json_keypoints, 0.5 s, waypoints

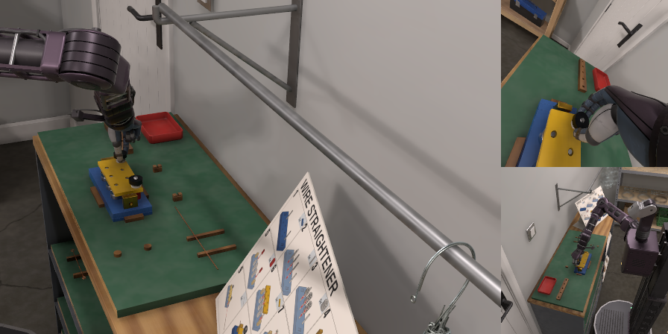R 420 -110 86, 0 0 -100, 51 86 0, 21, tips 10 22 104, 19 56 105, 5 55 105, -8 36 47, -18 35 43. Base. Camera -46 -1505 841, 44 76 -47, 87 -48 3
{"arm": {"points": [420.2, -110.3, 206.1, 409.1, -128.1, 86.2, 430.3, -92.5, 86.1], "thumb": [9.9, 21.7, 104.2], "index": [19.4, 56.2, 104.9], "middle": [4.8, 55.3, 105.0], "ring": [-8.3, 35.7, 47.2], "little": [-18.3, 34.7, 42.7]}, "base": [0.0, 0.0, 0.000]}

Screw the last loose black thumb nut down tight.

{"arm": {"points": [421.3, -108.6, 205.9, 407.6, -112.5, 86.0, 433.6, -106.8, 85.8], "thumb": [16.5, 38.7, 99.5], "index": [18.8, 51.8, 103.7], "middle": [4.7, 51.4, 103.3], "ring": [-8.3, 36.3, 47.2], "little": [-17.7, 34.0, 43.3]}, "base": [0.1, 0.0, 0.000]}
